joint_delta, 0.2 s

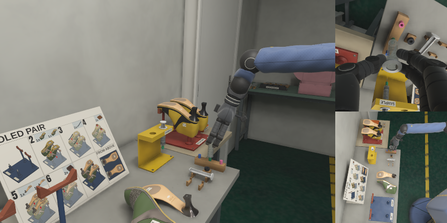R joints 94 20 -99 80 -63 7 -7, 917 61 975, 12 32 -94, -94 35 0, 19, tips 0 -21 177, 15 19 178, -15 21 178. Torso joints 730. Base. Camera -11 377 1380, 95 -12 -28, -12 -99 2

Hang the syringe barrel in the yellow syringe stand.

R510500492503504507506482t500511496i500494498m500493498 B500500500
